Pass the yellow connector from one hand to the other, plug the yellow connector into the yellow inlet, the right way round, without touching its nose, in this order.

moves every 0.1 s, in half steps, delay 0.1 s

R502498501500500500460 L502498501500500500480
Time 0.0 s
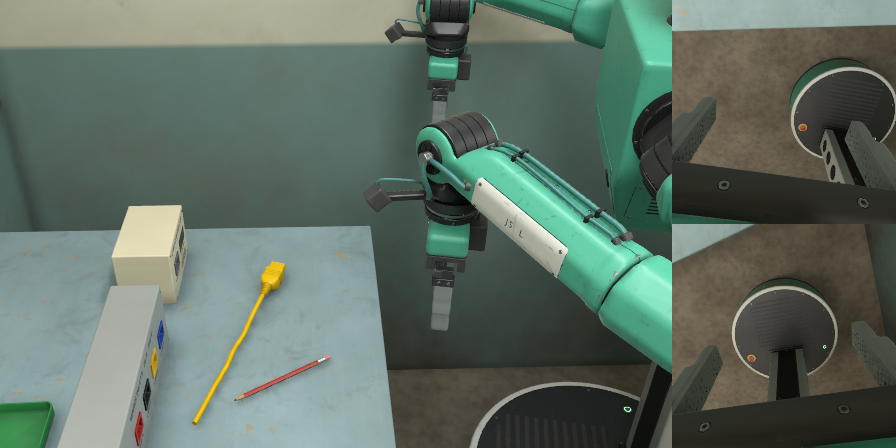C535 R546659560500600500518500598110e561618650 L534663442500600500517500599110e591622369

R487504499500494500460 L490500505499500502500
R460514491497484501460 L471504512500498504500
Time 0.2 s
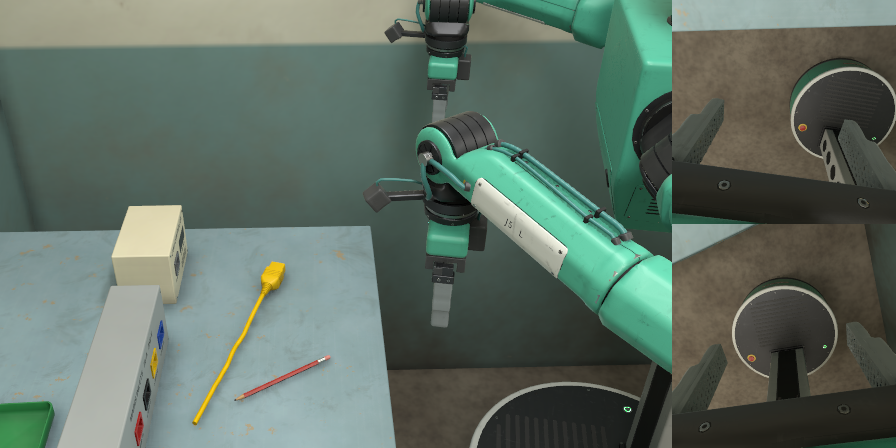C535 R545659560500600500517500599091e561618650 L534664442500600500517500599090e591622369

R442524487496476502500 L449510517500496507500
R436526485496468502500 L433512519500496512500
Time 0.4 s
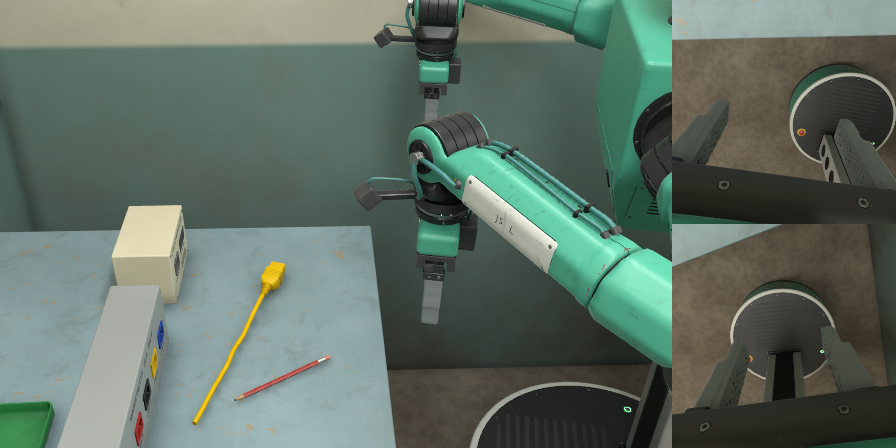C535 R540661558499600499510501600062e560620649 L530664443498600500516500599090e588620370

R435524482496464502500 L428512523499496516500
R435524482496464502500 L425512523501496517500
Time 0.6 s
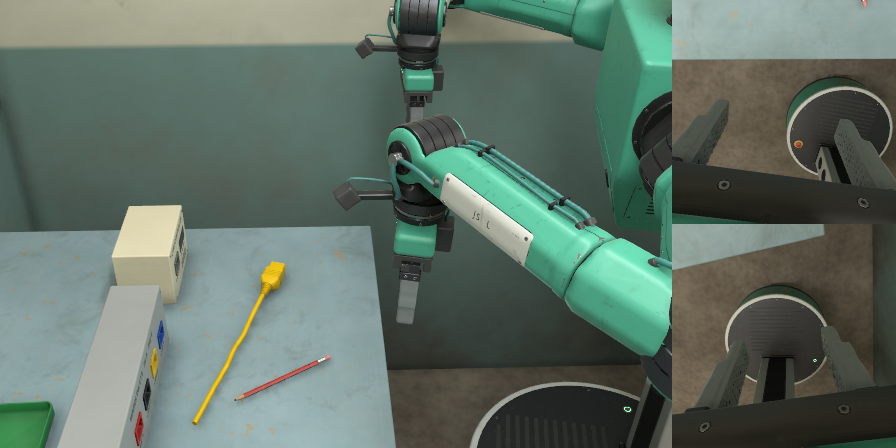C535 R532664557499600497497503600062e558623647 L522666445493600500514501599090e584617372

R435524482495464504500 L424512522501494517500e455474521
R435524482495464504500 L424512522501494517500e452474526
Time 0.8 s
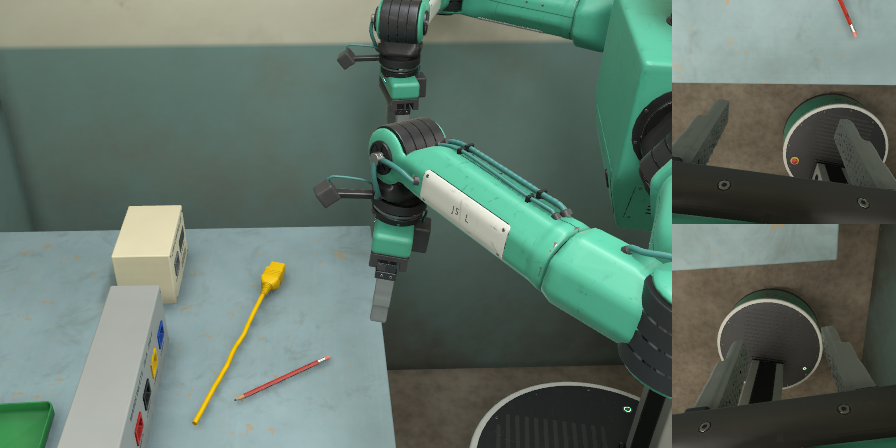C535 R524667554499600496483504598062e556625644 L513668448487599500513502599090e579615374

R434524484497464505500 L424510522501496517500e455480526
R434522484497464505500 L424512522501494517500e454484527
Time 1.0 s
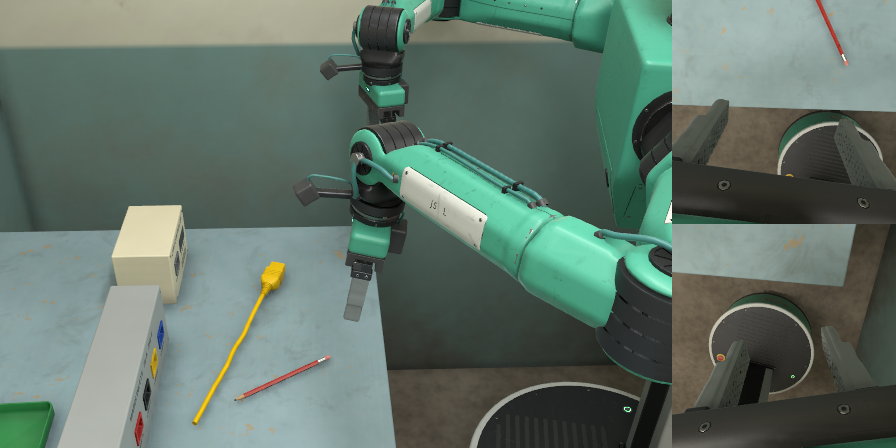C535 R517670552499600494469505595062e554627641 L504670450481598499510503599090e573612377

R435522482497464505500 L424512522501494520500e456486528
R434524484496464507500 L424512522501496520500
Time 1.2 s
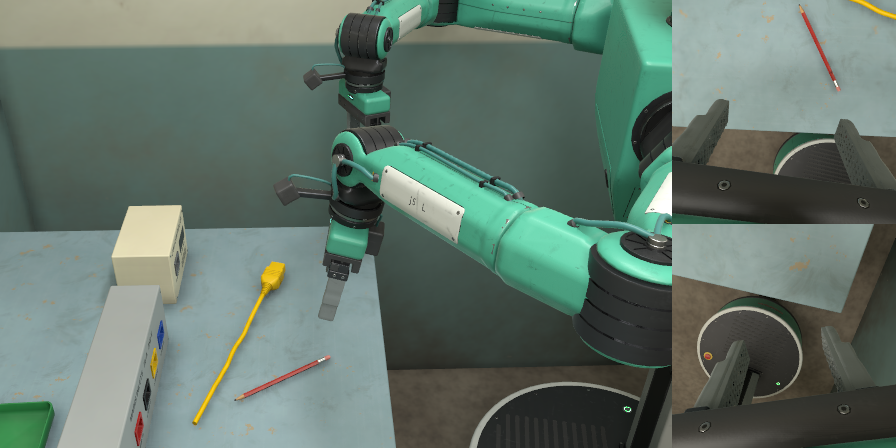C535 R509672550499600493456506590062e552629638 L495671452475597499508503600090e569610380

R437524483496464507500 L427512522501496517500
R435522482496464507500 L425510523501494517500
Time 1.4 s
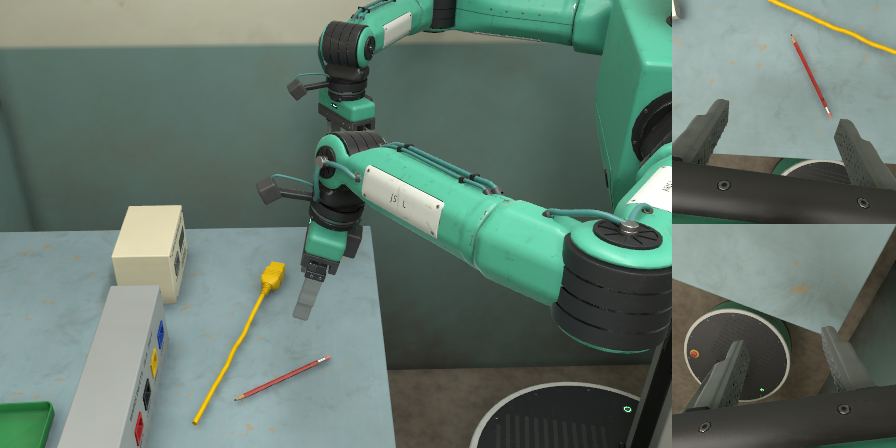C535 R502675549498600491444506582062e551631634 L487673455469595499506503600090e564609383

R434524484497464505500e482508458 L423510524503494518500
R435528482496464507500 L424512522503496518500e455496537
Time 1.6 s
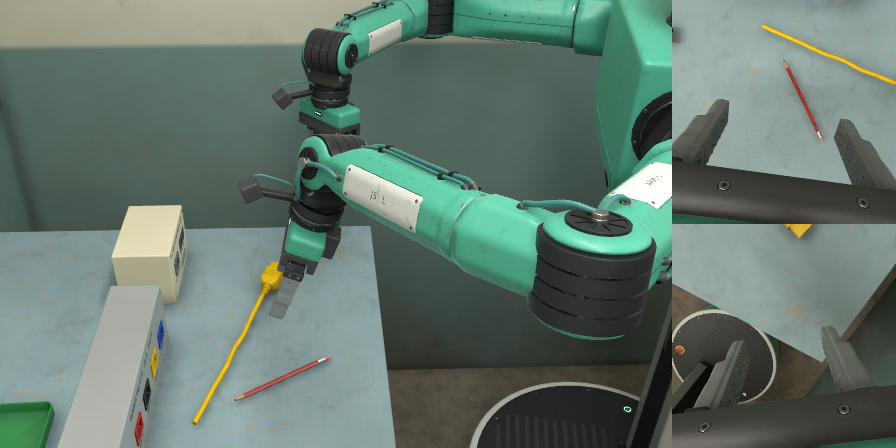C535 R494678547498599490433506574062e549632630 L478675457463593499504503600090e559608387

R438532482496464507500 L424514522503496518500e457496537
R443536485496464507500 L425516523503494518500
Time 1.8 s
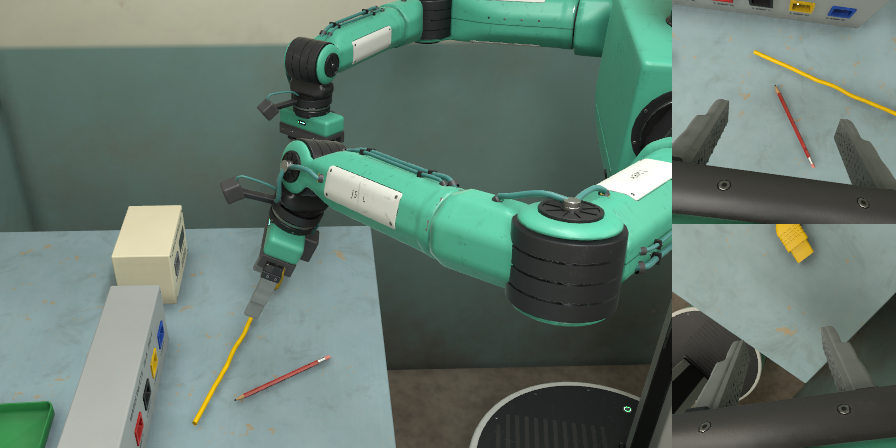C535 R487682544497599488423506563062e547633625 L469677459458591499502502600090e554608391

R448544488497464508500 L429522521501494517500
R454552490497464508500 L433532519502496516500
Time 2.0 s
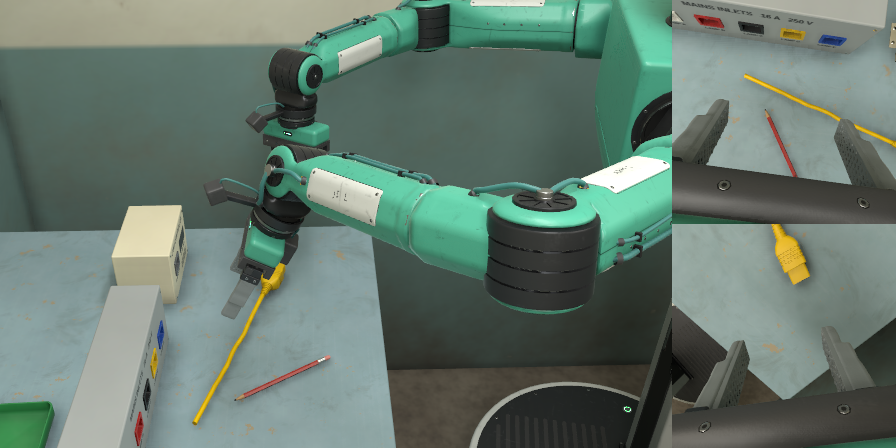C535 R480686543497599486415505552062e545635620 L461679462452588498500502600090e550608395

R466562490497466508500 L447542516503496514500
R479572491497470508500 L467548510502498511500e471524527
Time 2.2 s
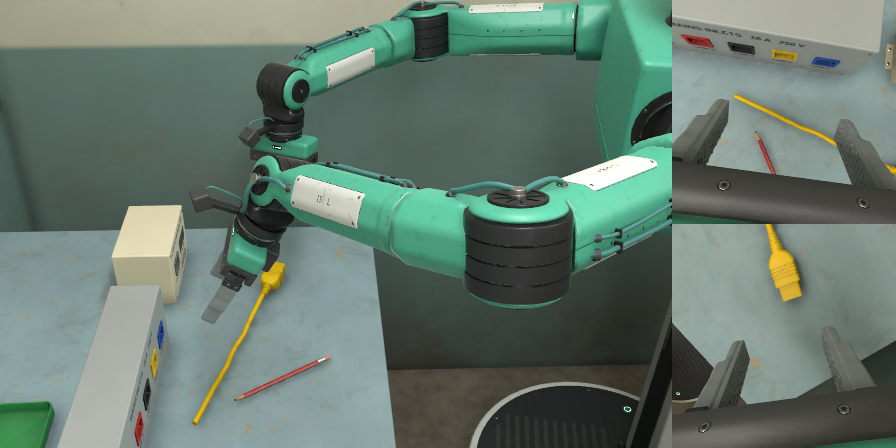C535 R475693542497599485408503539062e544638616 L454684464448585498498501600090e545610399

R491570496497478508500 L484544506e482516517
R500558500498490503500 L496536502
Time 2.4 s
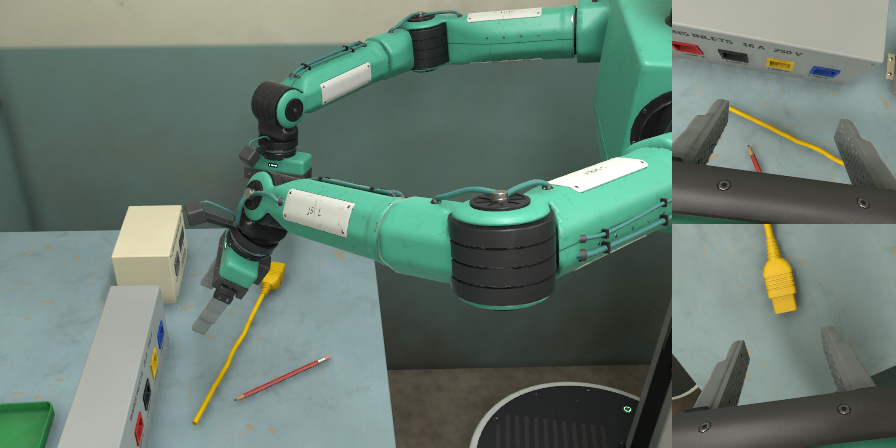C535 R473702541496599484404501529062e544643613 L451689464445584499498500600090e543613401

R503536502 L503524502501498503500
R503514502
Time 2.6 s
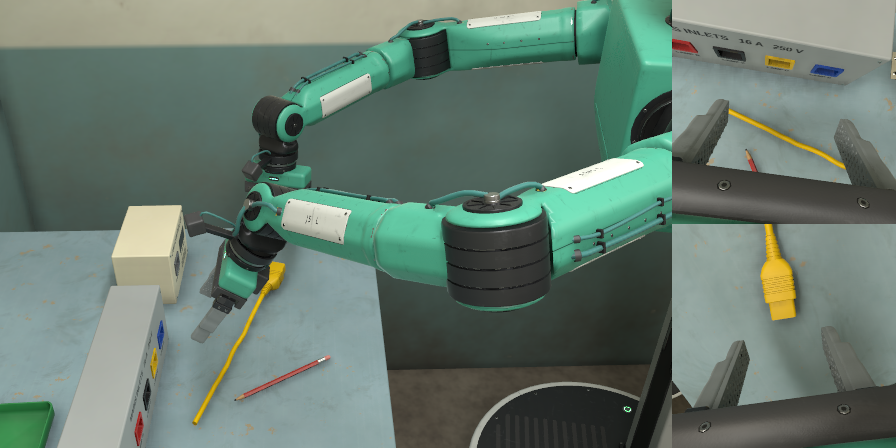C535 R473708541496598483404501526062e545646613 L450693465445583499498500600090e542614402

L502498501500500500500
L502496501
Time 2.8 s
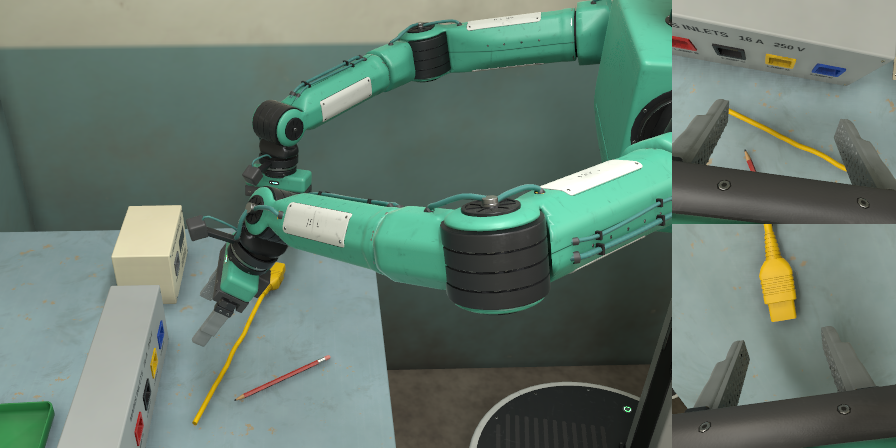C535 R473708541496598483404500527062e545648612 L450694465444583499497500600090e541615402

R502498501
hold
hold
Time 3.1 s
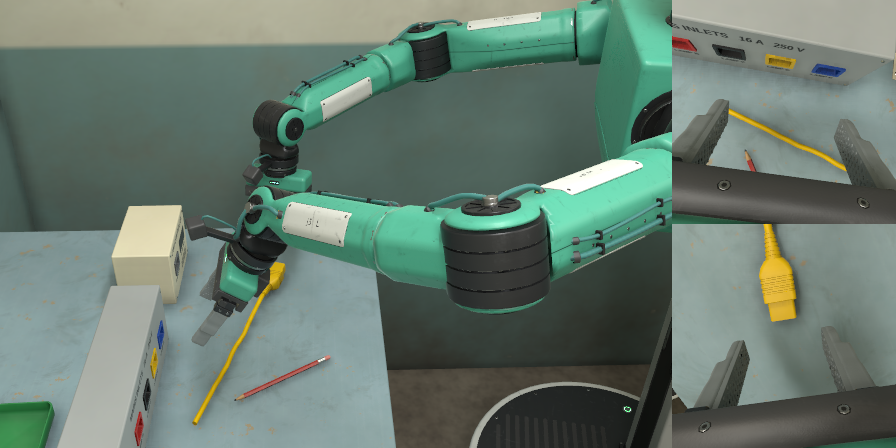C535 R473708541496598483404500527062e545648612 L450694465444583499498500600090e541615402

L505496503
L505494503
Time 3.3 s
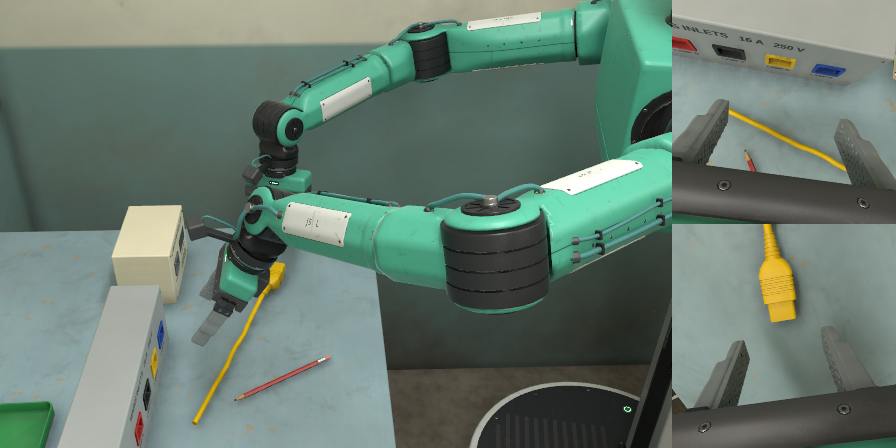C535 R473709541496598483404500527062e545648612 L450694465444583499498500600090e541615402

hold
hold
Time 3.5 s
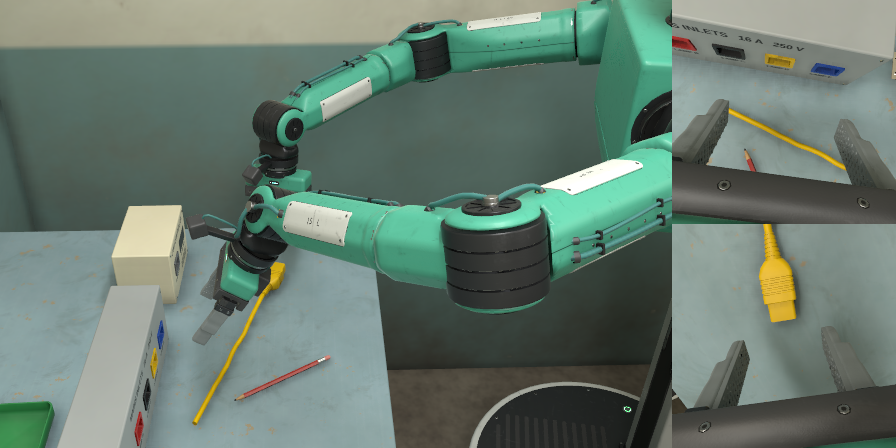C535 R473708541496598483404500527062e545648612 L451694465444583499497500600090e541615402

R503500499 L502494501
R498512484496500502500 L503470499
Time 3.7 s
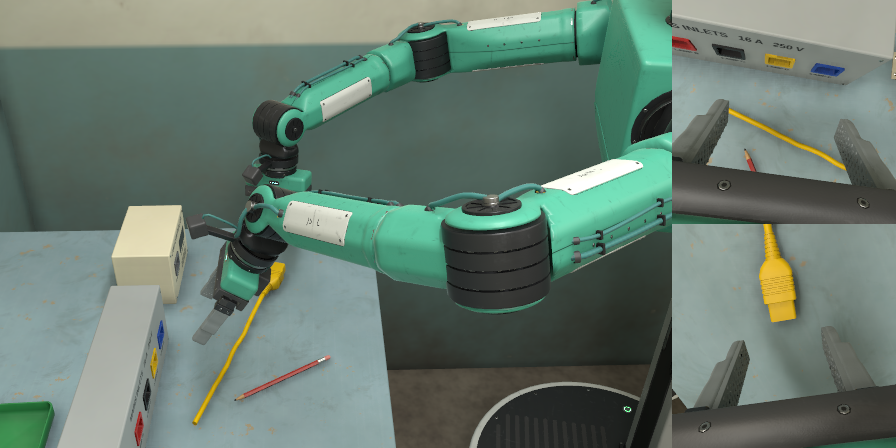C535 R473709541496598483404500527062e545648612 L451694465444583499498500600090e541615402

R493528467491500503500 L504442500500502500500
R492538461489500502500 L507424504498508499500e510470495
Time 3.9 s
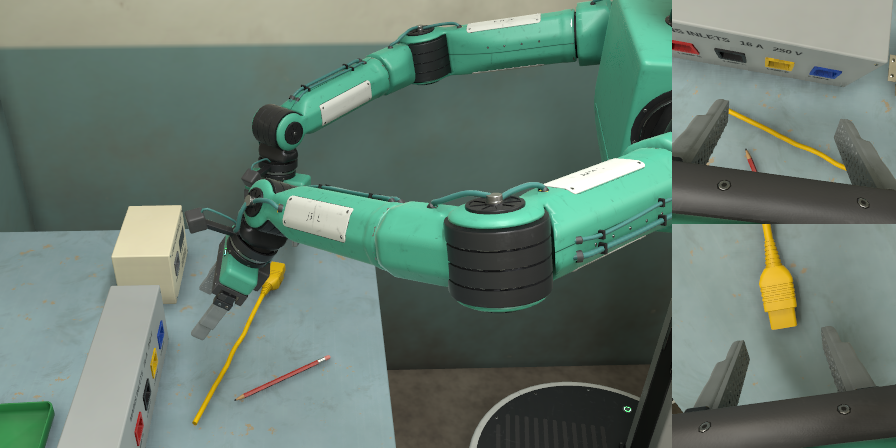C535 R472711538495598481404500527062e545649611 L450689465444583499498500600090e542614402

R492542464490500505500 L508422505499512497500e509470497
R495540475490500505500 L510436506499516497500e510478495
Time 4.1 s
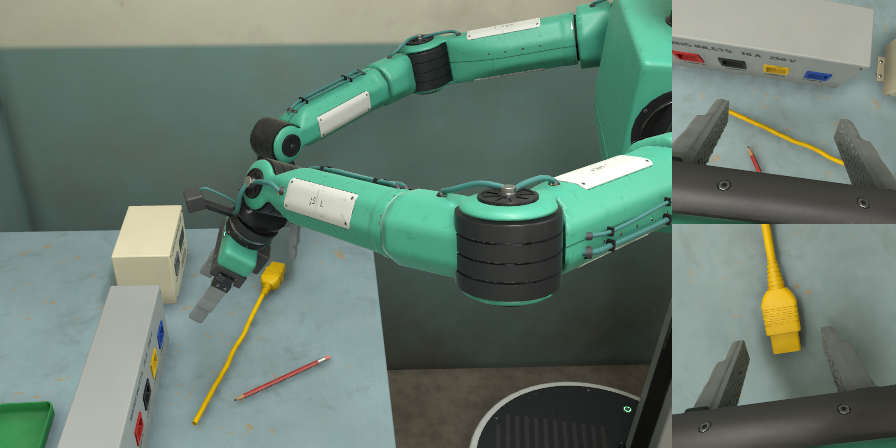C535 R471716534494597477404501527062e545652608 L451681465445583501501500600090e544611401

R498534484491500503500e502522482 L512454508498518496500
R500526493e503512488 L510468506498514496500
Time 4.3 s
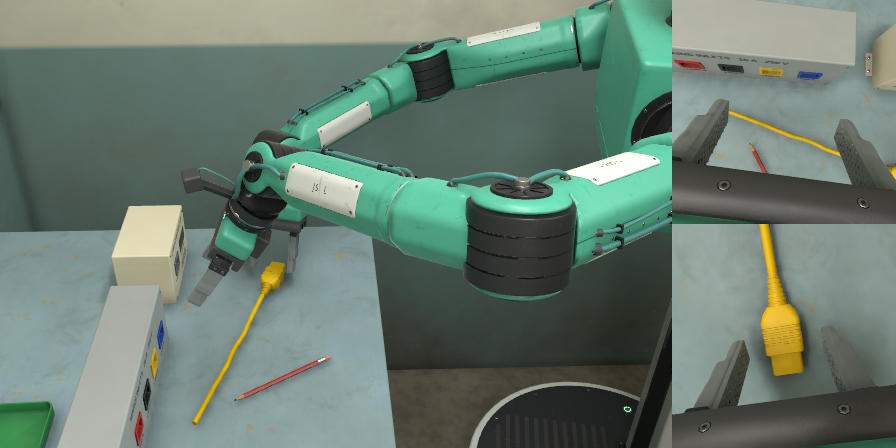C535 R470720531493596473404500527062e545655605 L452675465446584504508501600090e545608399

R500518496496500502500 L508478505499508497500
R501510498 L506488502500504500500
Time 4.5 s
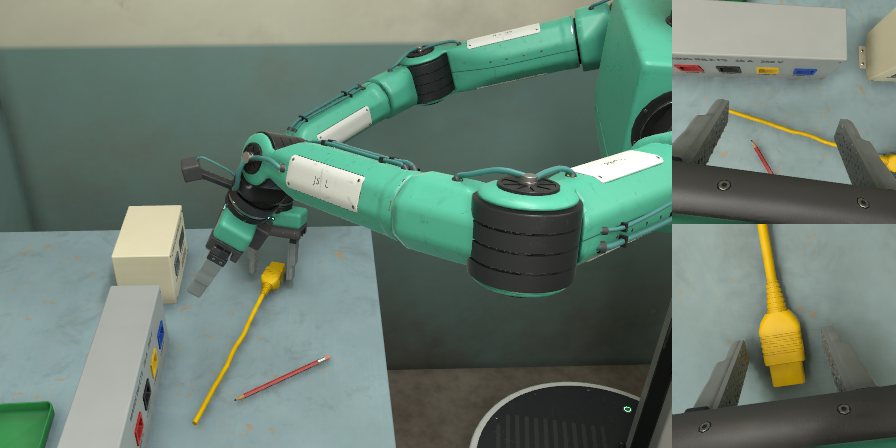C535 R470723530492596472404500527062e545656605 L453672466447585506512501599090e546606399

hold
hold
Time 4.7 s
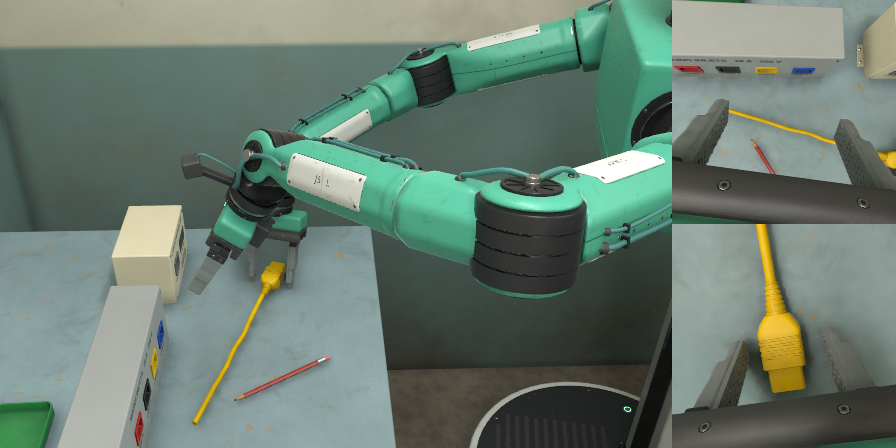C535 R469724530492595471404500527062e546658604 L453671466447585506514501599090e547606398

R503498502
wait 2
R503496502
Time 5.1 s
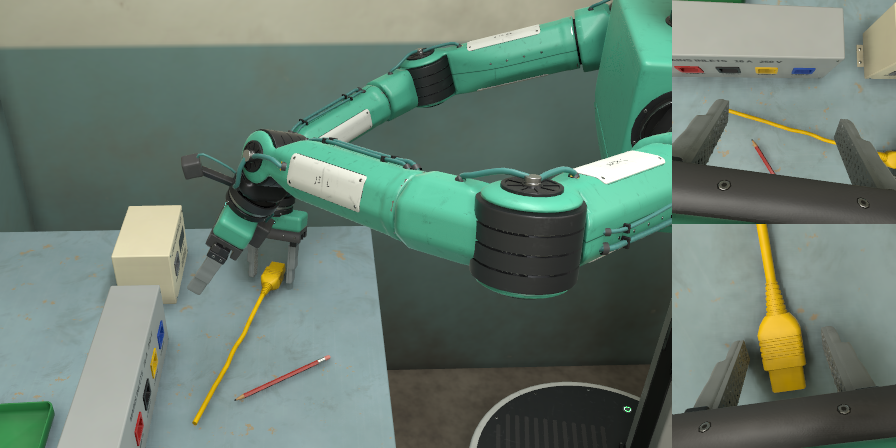C535 R469724530492595471404500527062e546658605 L453671466447585506513501599090e547606398

R505496503
R505496503
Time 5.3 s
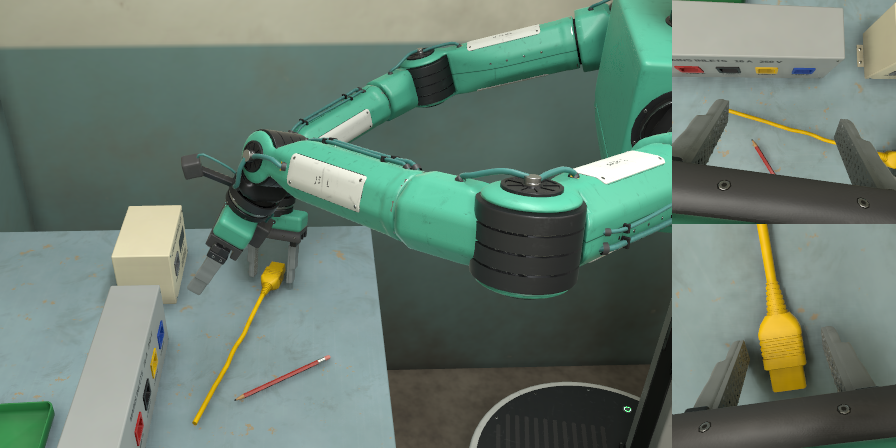C535 R470724530492595471404500527062e546658605 L453671466447585506513501599090e547606398

hold
hold
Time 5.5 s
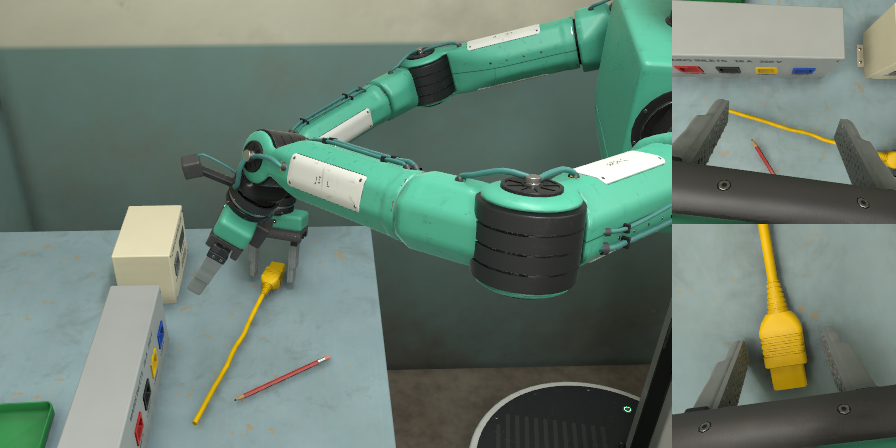C535 R470724530492595471404500527062e546658605 L453671466447585506513501599090e547606398

R502498501500500500488
R500498500500500500460
R501498498500500500460
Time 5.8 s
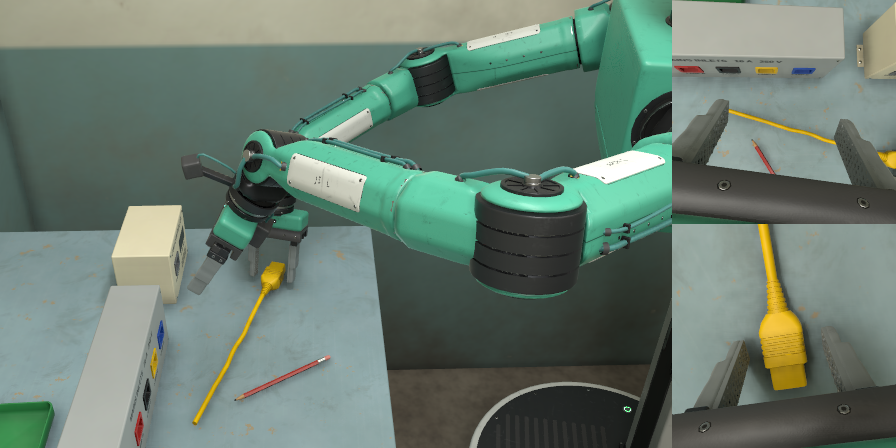C535 R470724530492595471404500527056e546658605 L453671466447585506513501599090e547606398

R502498501500500500465
hold
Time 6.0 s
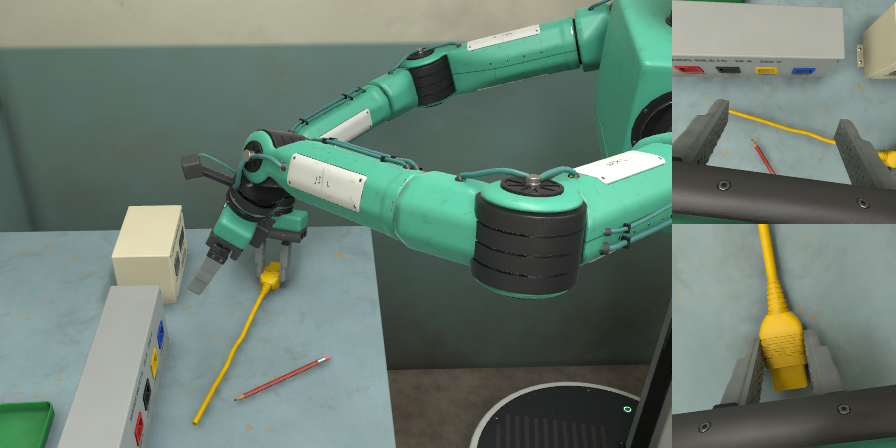C535 R470724530492595471404500527033e546657605 L453671466447585506513501599090e547606398

hold
hold
R503468502 L510482506501508498468
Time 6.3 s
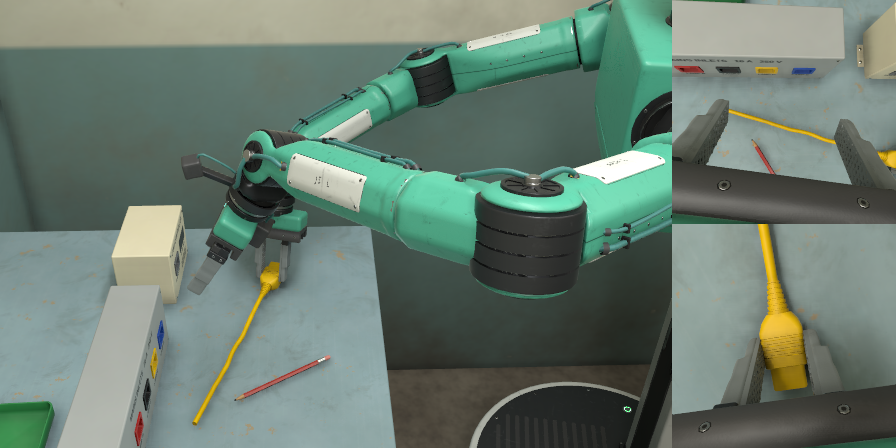C535 R469724530492595471404500527033e546658604 L453671466447585506513501599090e547606398

R503436502 L518468509499518497500
R502410501 L528456511499524497500
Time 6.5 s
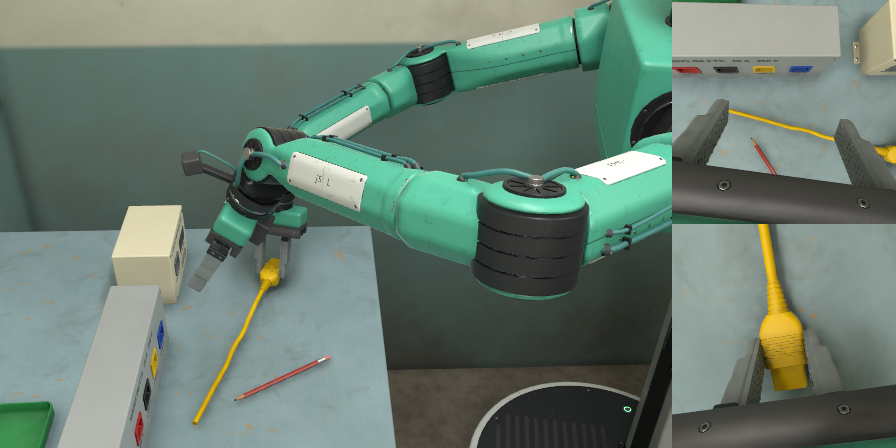C535 R469720530492595471404500527033e546657605 L454669467448585509518501598080e547606398

R503400499e488450507 L536454514500526496500
R503394499e490444508 L541456517499528497500
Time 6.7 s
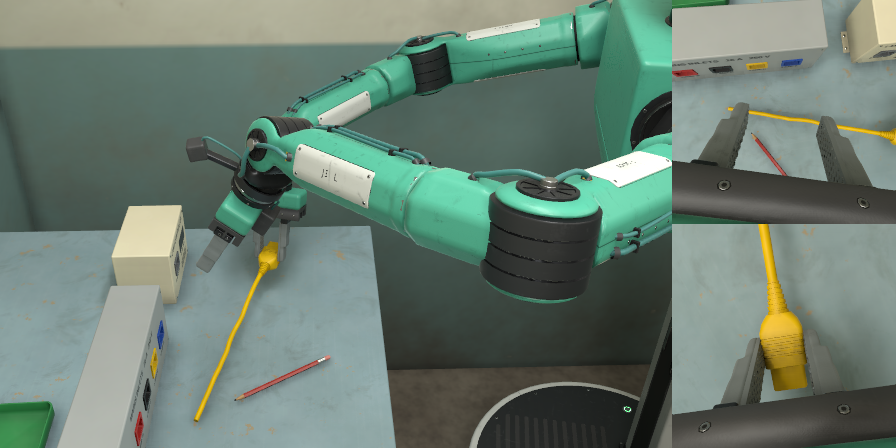C535 R470710530492595471404500527033e545652607 L457664468451586513527500596058e550605396

R503396502500498500500 L546460518499530497500
R507404500500488500500 L550464518501528498500
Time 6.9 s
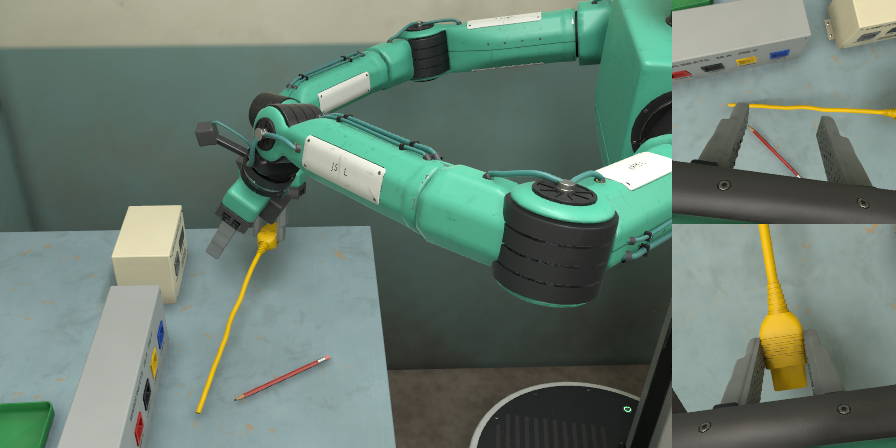C535 R470698530492596472404499527033e543646609 L462660469453586519538501593058e552605394

R512412493501474498500 L555472518501528498500
R519420486503468499500 L556476520501530498500
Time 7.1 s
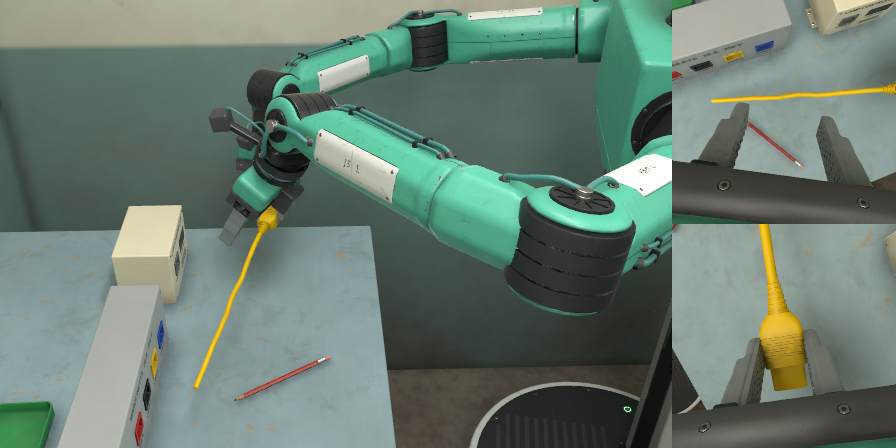C535 R470688530494596471402499520033e543641609 L467656471456587524547500588058e555605391

R525426480502466501500 L556478520503530499500e520502484
R534436472500464500500 L558478521502528501500e519502486
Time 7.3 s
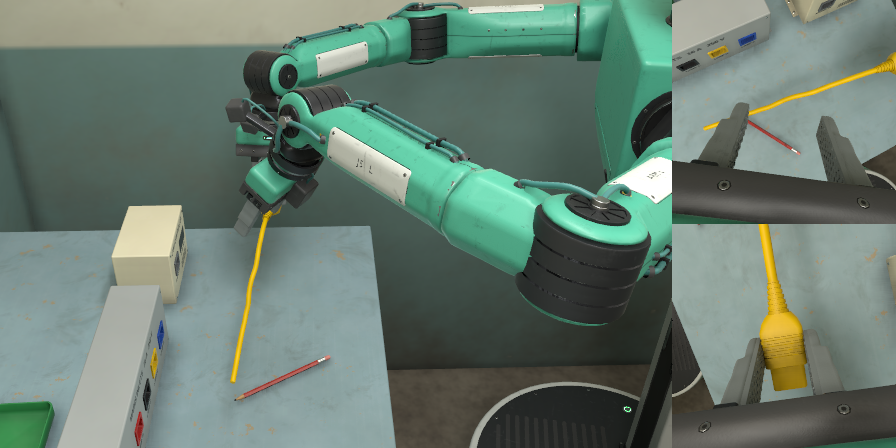C535 R472679528497596472400499507033e542637607 L473654473460587529557499582058e557606389

R540444467500464500500 L560478522502528501500e519504486
R544452462498466499500 L558480521503528502500e519506486
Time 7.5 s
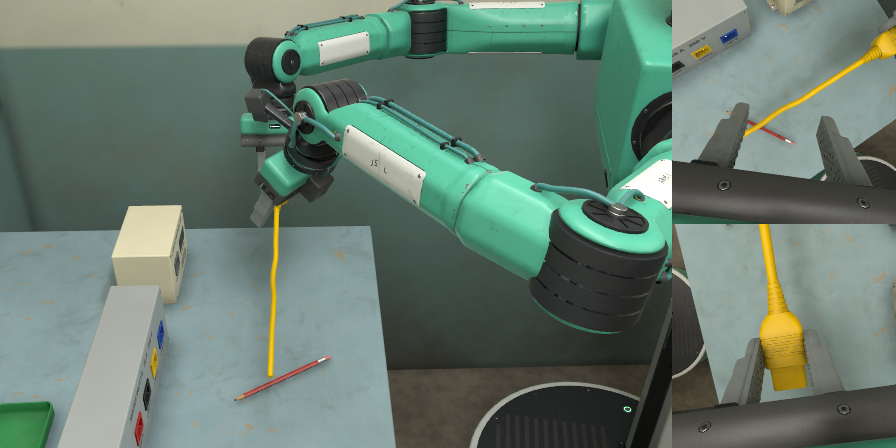C535 R476673524501596472400499493033e541633606 L479652475462586534566499575058e560606387

R550458456498466499500 L558480521503530502500
R551470454498466499500 L558484525503528502500
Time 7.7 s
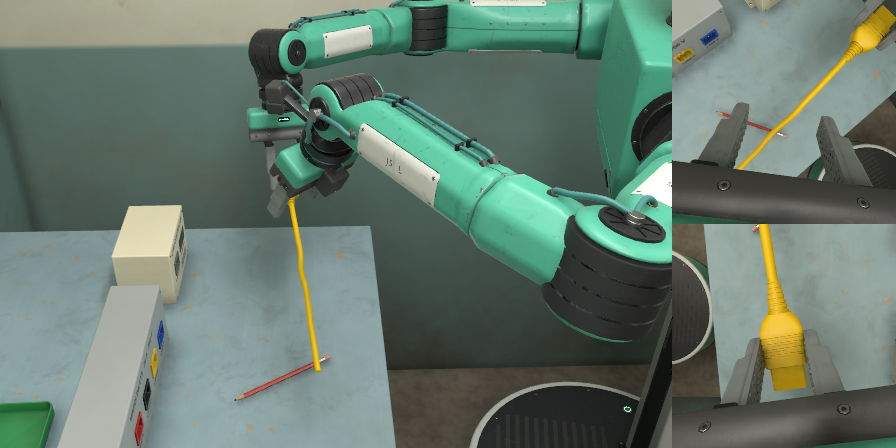C535 R481668519505596472402500480033e541631603 L486650478466585539574499568058e563606385

R550476456498468499500e496488469 L555486528503528502500
R544478462498476499500e497488472 L553490536505528503500
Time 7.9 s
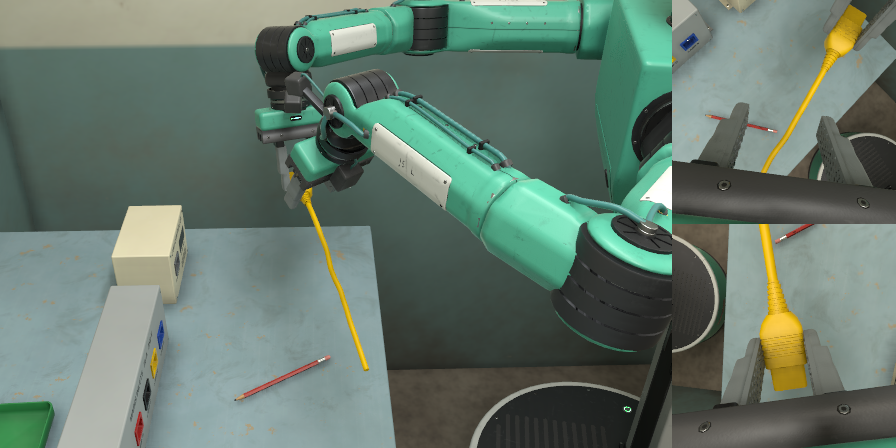C535 R487665514509596473405500467033e540630600 L492648480469585544581499559058e565607383

R536482471498484499500e498494477 L548494543504526505500
R522490484 L530510553502520504500
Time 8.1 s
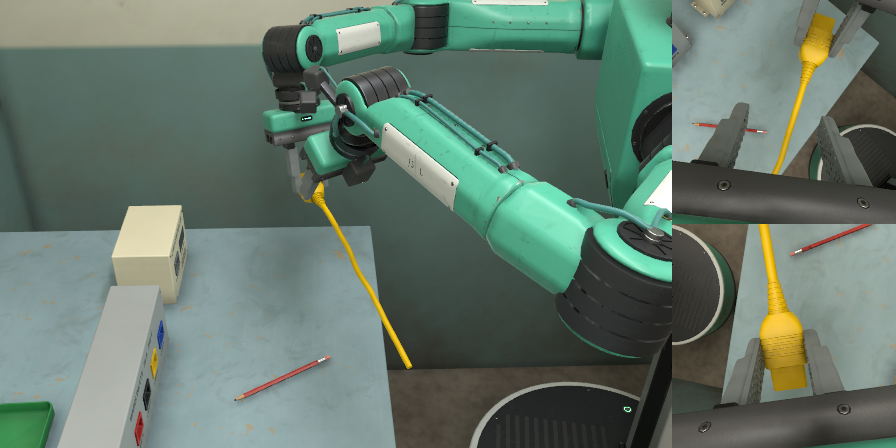C535 R491663510512596474408500460033e540628598 L497647484473583548586499550058e566608382

L510522559503514502500
L496524550502508501500
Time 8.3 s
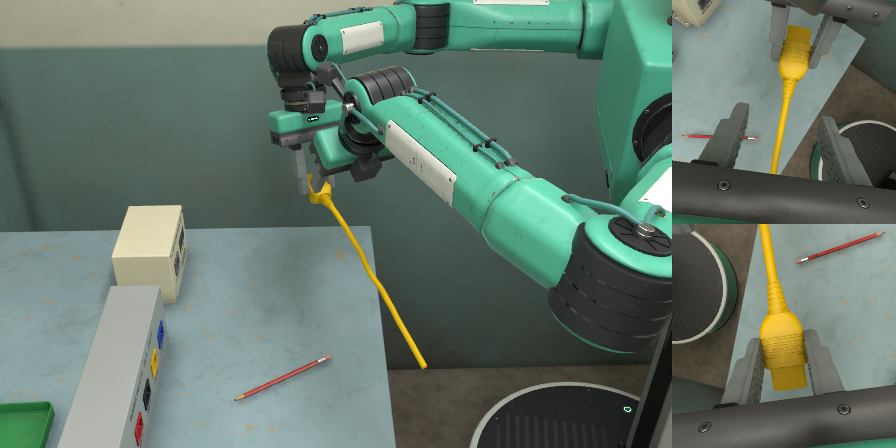C535 R493662508512596474409500458033e540627596 L500649490475582551590500544058e564608384

L491518532
L496510517
